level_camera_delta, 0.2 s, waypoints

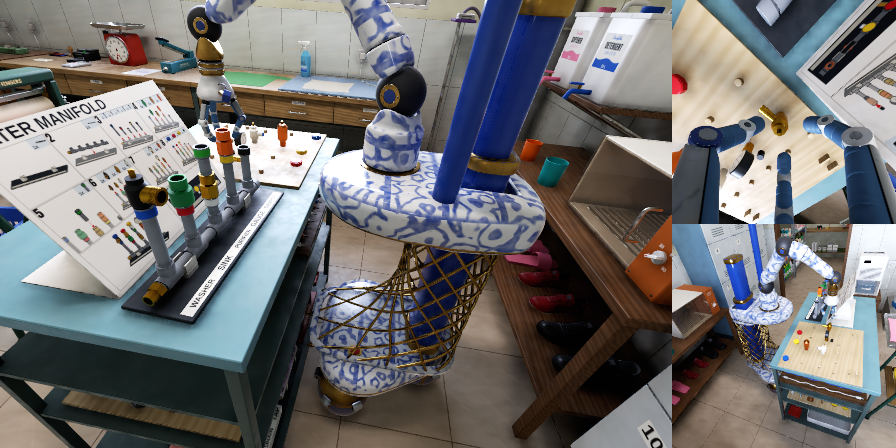R -296 305 836, 1 100 -1, -100 1 -8, 50, tips 0 -33 146, 29 17 147, -28 17 147. Base. Camera 1235, 3 58 82, 100 -6 0

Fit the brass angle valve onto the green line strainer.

R494516524501500500501t500500500i501500500m500500500 B500500500
